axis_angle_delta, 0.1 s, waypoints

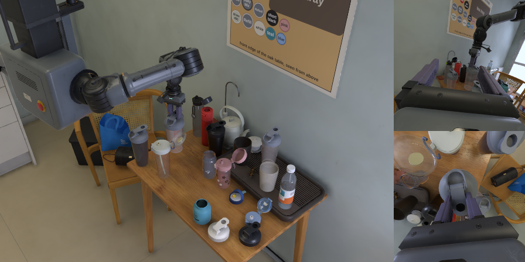R 468 -187 275, 0 0 -100, -21 98 0, 34. L 311 147 354, 70 -69 17, -70 -71 0, 94. Base. Camera -643 -1297 1410, 59 52 -62, 65 -76 -2

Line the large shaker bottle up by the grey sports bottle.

right position: 0.1 0.0 -1.5; rotation: 0.02 0.82 0.57 0.1; gripper: 0.0
left position: 0.0 0.0 0.0; rotation: 0.19 -0.31 -0.93 0.7
base: 0.0 0.0 0.0
